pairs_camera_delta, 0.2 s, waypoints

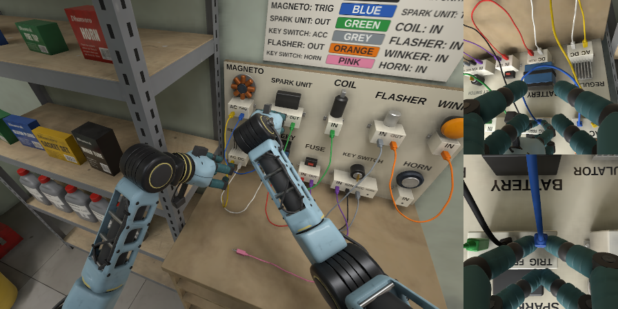R 117 -105 661, 32 -28 90, -94 -23 26, 4, tips 19 -10 130, 19 10 130, -19 4 130, -19 -4 129. L -27 37 557, 51 7 86, -77 -42 49, 23, tips 19 20 131, 19 -20 131, -19 -19 131, -19 19 131. Base. Head 0 41. Camera 1461, 0 -76 -66

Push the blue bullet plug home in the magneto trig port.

R: position x=+4 y=-5 z=+4 rotation rx=+4.4 ry=+0.6 rz=-1.5 grip=-4 thumb thumb_x=+0 thumb_y=+35 thumb_z=-26 index index_x=+0 index_y=-45 index_z=-43 middle middle_x=+0 middle_y=-43 middle_z=-46 ring ring_x=+0 ring_y=+42 ring_z=-44 | L: position x=+0 y=+0 z=+1 rotation rx=-0.1 ry=+0.0 rz=+0.0 grip=-1 thumb thumb_x=+0 thumb_y=+1 thumb_z=+0 index index_x=+0 index_y=+0 index_z=+0 middle middle_x=+0 middle_y=+0 middle_z=+0 ring ring_x=+0 ring_y=+0 ring_z=+0 | base forward=+0 left=+0 turn_left=+0.0 | head pan=+0.1 tilt=-0.1
